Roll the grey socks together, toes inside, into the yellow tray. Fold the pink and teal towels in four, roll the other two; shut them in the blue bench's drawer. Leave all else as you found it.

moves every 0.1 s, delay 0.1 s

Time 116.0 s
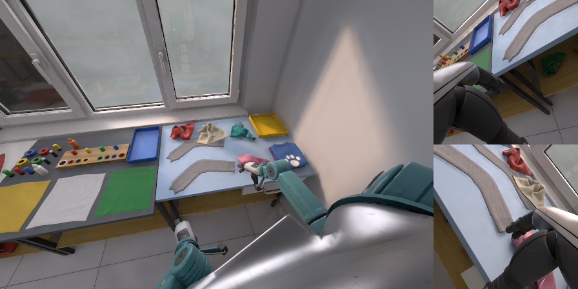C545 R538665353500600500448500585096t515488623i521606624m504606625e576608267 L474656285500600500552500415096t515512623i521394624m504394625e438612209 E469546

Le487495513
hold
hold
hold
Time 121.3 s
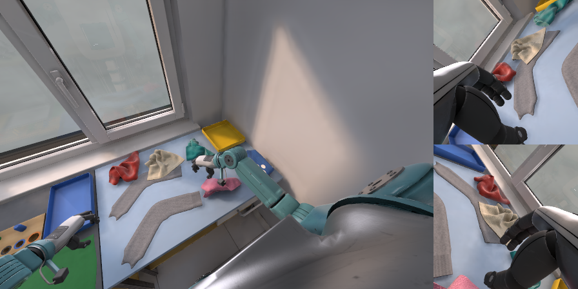C545 R482646349485598509413482546048t515515624i521578625m504578625e558609282 L390646289499598518503518402048t515484624i521422625m504422625e378569194 E469546

Re500514503 L500499500e495506497
Re501515504 Le495507497
Re501517505 Le495508497
Re500518505 Le494508497
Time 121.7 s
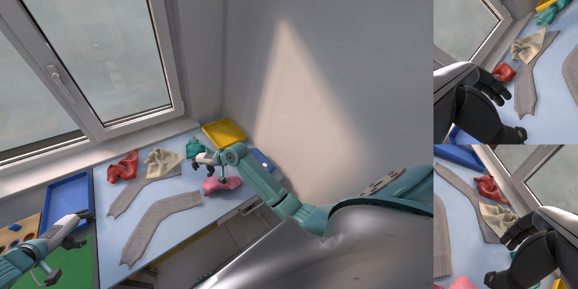C545 R483640348485598509413482546048t515515624i521578625m504578625e559609282 L391640288499598518503518402048t515484624i521422625m504422625e377566192 E469546

Re499519506 Le494509497
R500499500e499519507 Le494509497
Re499520508 Le495510497
Re498520509 Le495511497
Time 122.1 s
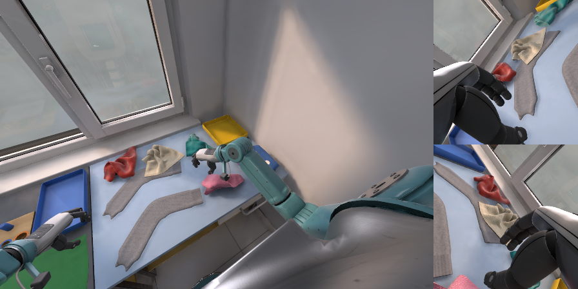C545 R484633346485598509413482547048t515515624i521578625m504578625e560610282 L392633286499598518503518402048t515484624i521422625m504422625e376562189 E469546

Re498520509 Le495511497
Re498520510 Le495510497
Re497520511 Le495511497
Re497520511 Le496512497
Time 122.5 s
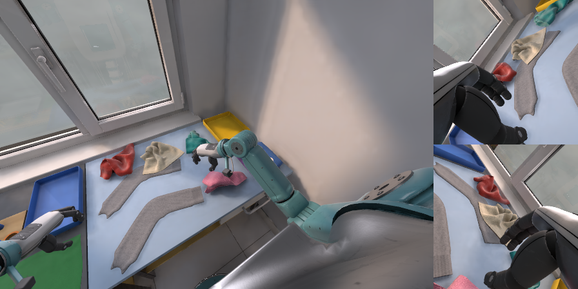C545 R486623343485598509413482546048t515515624i521578625m504578625e561608283 L394623283499598518503518402048t515484624i521422625m504422625e375557184 E469546

Re496519512 Le496512497
Re496519512 Le496511498
Re495519513 Le496511498
Re495519514 Le496512498
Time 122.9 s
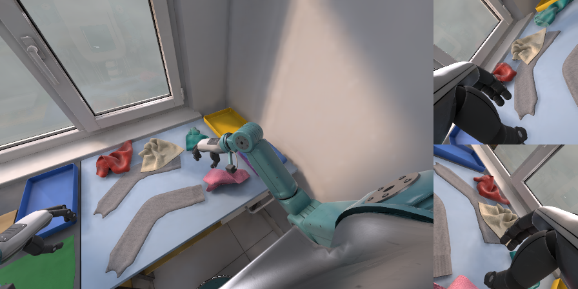C545 R488614341485598509413482547048t515515624i521578625m504578625e561609285 L395615280499598518503518402048t515484624i521422625m504422625e375554181 E469546

Re494519515 Le497513498
Re494518515 Le497513498
Re494517516 Le497513499
Re493517516 Le497513499
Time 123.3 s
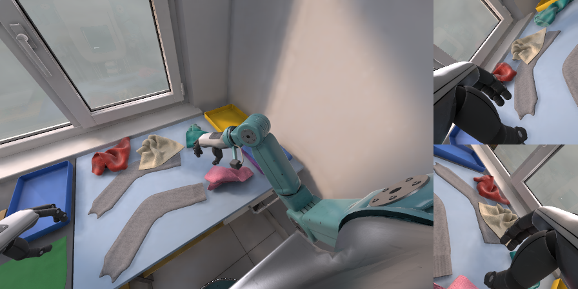C545 R490604337485598509413482546048t515515624i521578625m504578625e561606288 L398604277499598517503517402048t515484624i521422625m504422625e376548176 E469546

R500501500e492517517 Le497513499
Re491517518 Le497513499
Re490516519 L500501500e497513499
Re491513516 Le498512500
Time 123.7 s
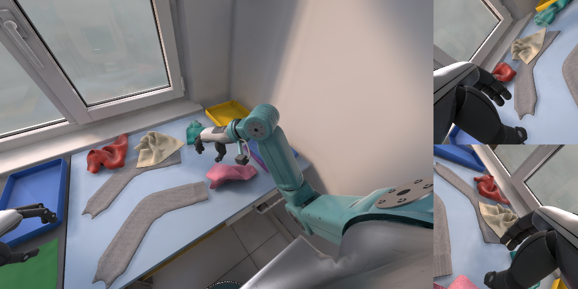C545 R492595333485598509413482546048t515515624i521578625m504578625e560604291 L400595273499598518503518402048t515484624i521422625m504422625e377545172 E469546

Re493510513 Le498510500
Re495508511 Le499508500
Re495507509 L500501500e499506500
R500501500 Le499505500
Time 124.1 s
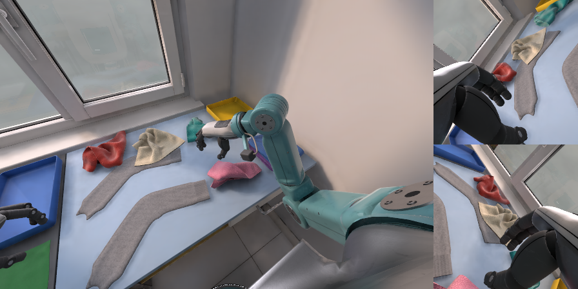C545 R494588330484598509413482546048t515515624i521578625m504578625e559602294 L402588270499598518503518402048t515484624i521422625m504422625e378542169 E469546

R500501500 L500501500
Re498503504 Le499503500
hold
hold
